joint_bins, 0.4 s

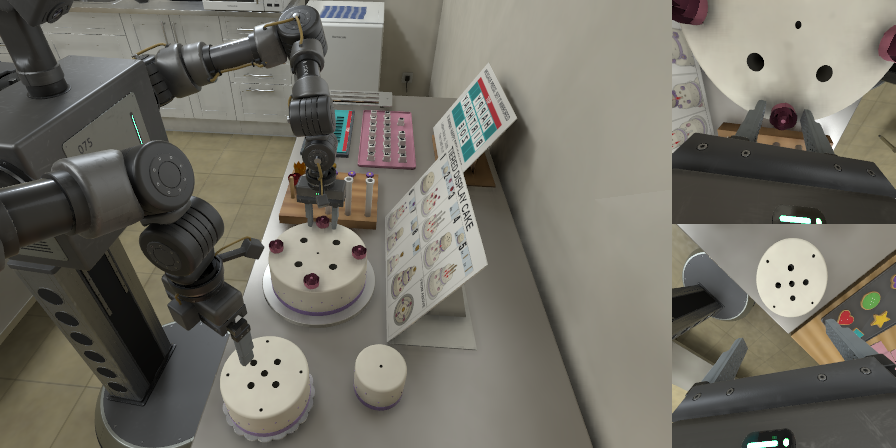R joints 131 40 -121 126 -70 23 -73, 432 -282 1044, 0 0 -100, 91 -42 0, 110. L joints 107 19 -117 105 -65 10 85, 505 149 912, 0 0 -100, -100 0 0, 50. Torso joints 710. Base. Camera 670 -595 1579, -13 74 -66, 98 17 0

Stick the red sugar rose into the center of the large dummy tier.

128 128 128 128 128 128 128 255 134 129 129 130 127 133 129 115 128 128 128 128
